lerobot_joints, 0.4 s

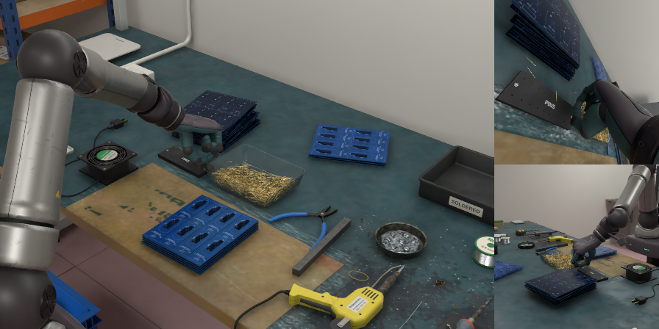R joints -33 43 -5 80 -53 46 66, 641 189 17, 2 -35 -94, 99 -14 7, 0, tips 18 40 106, 19 51 108, 6 44 64, -10 41 57, -21 40 52. Torso joints 474. Base. Camera -263 -746 821, 63 57 -53, 67 -74 -1
{"j1.pos": -32.6, "j2.pos": 42.5, "j3.pos": -4.6, "j4.pos": 80.2, "j5.pos": -53.1, "j6.pos": 45.9, "j7.pos": 66.4, "grip.pos": 0, "thumb_x.pos": 17.6, "thumb_y.pos": 40.5, "thumb_z.pos": 106.5, "index_x.pos": 19.3, "index_y.pos": 51.4, "index_z.pos": 108.4, "middle_x.pos": 6.4, "middle_y.pos": 44.2, "middle_z.pos": 63.9, "ring_x.pos": -9.6, "ring_y.pos": 41.0, "ring_z.pos": 57.1, "little_x.pos": -21.3, "little_y.pos": 40.4, "little_z.pos": 51.8, "t1.pos": 474.3, "forward.pos": 0.0, "left.pos": 0.0, "turn_left.pos": 0.0}

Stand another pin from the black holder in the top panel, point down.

{"j1.pos": -32.4, "j2.pos": 42.2, "j3.pos": -4.5, "j4.pos": 80.0, "j5.pos": -52.9, "j6.pos": 46.2, "j7.pos": 65.9, "grip.pos": 0, "thumb_x.pos": 19.5, "thumb_y.pos": 56.0, "thumb_z.pos": 96.2, "index_x.pos": 22.3, "index_y.pos": 36.4, "index_z.pos": 97.4, "middle_x.pos": 6.4, "middle_y.pos": 44.9, "middle_z.pos": 62.3, "ring_x.pos": -10.6, "ring_y.pos": 41.9, "ring_z.pos": 56.2, "little_x.pos": -21.1, "little_y.pos": 40.9, "little_z.pos": 51.3, "t1.pos": 474.3, "forward.pos": -0.2, "left.pos": 0.0, "turn_left.pos": 0.0}
